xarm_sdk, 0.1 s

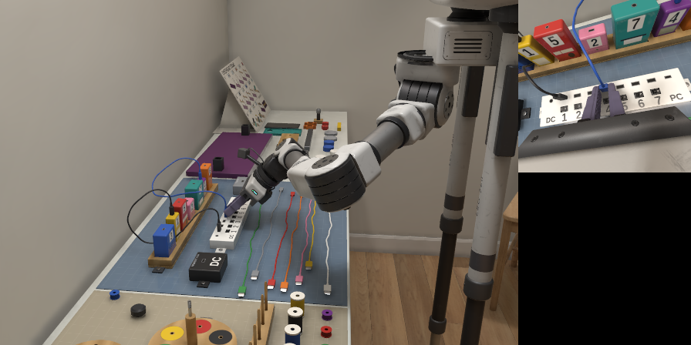R 701 -41 807, 71 0 -70, 0 -100 0, 14. Base. Camera 422 1215 1381, 15 -93 -34, -99 -15 -2
arm.set_servo_cartesian([701.2, -41.3, 807.2, -179.8, -45.2, 0.0])
arm.set_gripper_position(111)
base.move(0.0, 0.0, 0.0)

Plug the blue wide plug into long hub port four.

arm.set_servo_cartesian([701.0, -41.3, 807.1, -179.8, -45.2, 0.0])
arm.set_gripper_position(227)
base.move(-0.2, 0.1, 0.0)
